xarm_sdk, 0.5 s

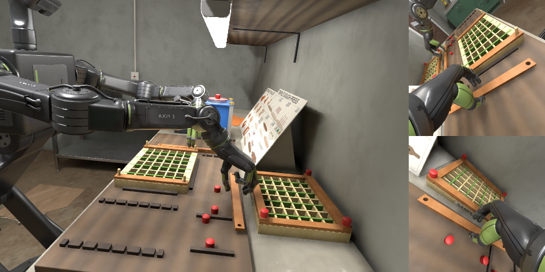R 723 -148 897, 0 0 -100, 100 2 0, 33, tips 15 23 124, 24 71 125, 6 71 126, -10 40 66, -21 39 60. L 549 224 896, 1 0 -100, -1 100 0, 33, tips 15 -23 124, 24 -71 126, 6 -71 125, -10 -40 66, -21 -39 60. Base. Camera 658 -793 1232, -6 96 -28, 99 8 7
right.set_servo_cartesian([722.8, -148.4, 896.7, -180.0, -0.1, 91.2])
right.set_gripper_position(296)
right.move_thumb(15.1, 22.6, 124.2)
right.move_index(23.7, 70.9, 125.1)
right.move_middle(6.2, 71.2, 125.7)
right.move_ring(-9.7, 40.1, 65.9)
right.move_little(-21.3, 39.1, 59.5)
left.set_servo_cartesian([548.6, 223.9, 896.3, 180.0, 0.3, -179.3])
left.set_gripper_position(293)
left.move_thumb(15.1, -22.6, 124.3)
left.move_index(23.7, -70.7, 125.7)
left.move_middle(5.9, -70.7, 125.1)
left.move_ring(-9.8, -40.4, 65.7)
left.move_little(-21.2, -38.7, 59.5)
base.move(0.0, 0.0, 0.0)

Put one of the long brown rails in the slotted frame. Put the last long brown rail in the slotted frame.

right.set_servo_cartesian([723.4, -146.8, 873.3, -180.0, -0.1, 91.2])
right.set_gripper_position(175)
right.move_thumb(15.2, 30.1, 124.2)
right.move_index(23.7, 64.0, 125.1)
right.move_middle(6.2, 62.7, 125.0)
right.move_ring(-9.7, 40.2, 66.3)
right.move_little(-21.1, 39.0, 59.9)
left.set_servo_cartesian([548.3, 222.5, 874.6, 180.0, 0.3, -179.3])
left.set_gripper_position(156)
left.move_thumb(15.2, -30.1, 124.4)
left.move_index(23.7, -60.3, 125.8)
left.move_middle(5.8, -62.0, 125.1)
left.move_ring(-9.8, -40.4, 65.8)
left.move_little(-20.9, -38.7, 59.6)
